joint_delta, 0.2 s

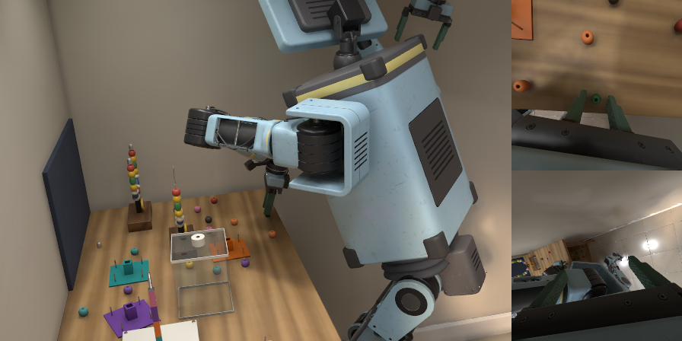R joints 162 -2 26 125 23 110 79, 31 -380 483, 35 0 -94, -77 -57 -28, 110. L joints 111 -3 -114 104 -106 79 -35, 368 -39 31, 22 15 -96, 56 -83 0, 37. Torso joints 450. Base. Camera -442 1252 765, 51 -78 -37, -85 -52 -6

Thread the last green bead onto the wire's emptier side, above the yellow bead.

L487496488491487492502500 B500500500
